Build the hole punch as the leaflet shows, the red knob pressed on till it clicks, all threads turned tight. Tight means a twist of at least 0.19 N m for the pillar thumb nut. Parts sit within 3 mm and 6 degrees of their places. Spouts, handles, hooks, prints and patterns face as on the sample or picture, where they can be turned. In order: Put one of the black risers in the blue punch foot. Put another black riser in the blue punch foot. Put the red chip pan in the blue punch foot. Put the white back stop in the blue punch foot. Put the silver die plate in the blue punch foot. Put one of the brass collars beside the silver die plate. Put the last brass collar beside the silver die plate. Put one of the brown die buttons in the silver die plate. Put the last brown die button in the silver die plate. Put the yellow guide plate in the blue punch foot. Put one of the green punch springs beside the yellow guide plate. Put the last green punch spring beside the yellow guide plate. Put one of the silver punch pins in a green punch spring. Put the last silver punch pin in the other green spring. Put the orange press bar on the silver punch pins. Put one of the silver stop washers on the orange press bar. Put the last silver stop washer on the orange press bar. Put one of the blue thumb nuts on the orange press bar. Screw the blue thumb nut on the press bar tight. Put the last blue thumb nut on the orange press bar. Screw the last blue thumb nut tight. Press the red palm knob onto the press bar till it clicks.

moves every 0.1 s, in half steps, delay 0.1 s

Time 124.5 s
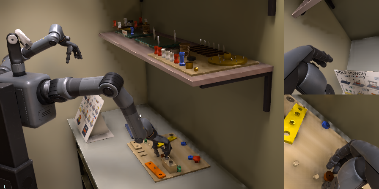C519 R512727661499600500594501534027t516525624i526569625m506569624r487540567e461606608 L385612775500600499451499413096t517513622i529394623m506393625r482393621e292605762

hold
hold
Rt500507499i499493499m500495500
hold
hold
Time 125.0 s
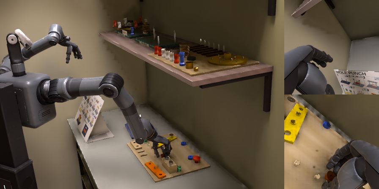C519 R512728661499600500594501535025t516526624i525568625m506568624r487540567e461607609 L385612775500600499451499413096t517513622i529394623m506393625r482393621e292605762

Rt500504500i500496500m500495500
Rt501498500i500498500m500495500
Rt501500500i500501500m500500499
R500500500t501505499i500499500m500500499r500500499
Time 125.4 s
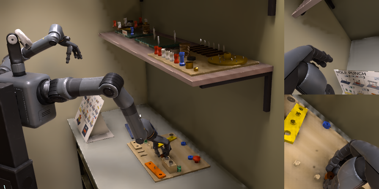C519 R512728661499600500594501535015t516530624i525562625m506563625r487540567e461607609 L385612775500600499451499413096t517513622i529394623m506393625r482393621e292605762

Rt500510498i500498499m500499499r500500497
R499494502t500507498
R499484504i500496499m500496499r500500497
R495470513r500500497
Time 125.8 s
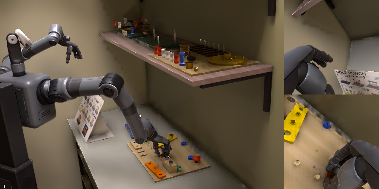C519 R512727661499600500594501535014t517532623i525562624m506564624r487540565e461607608 L385612775500600499451499413096t517513622i529394623m506393625r482393621e292605762

R490456530t500505499r500500497
R481448553r500500497
R472450577
R468456591t500507498r500500497
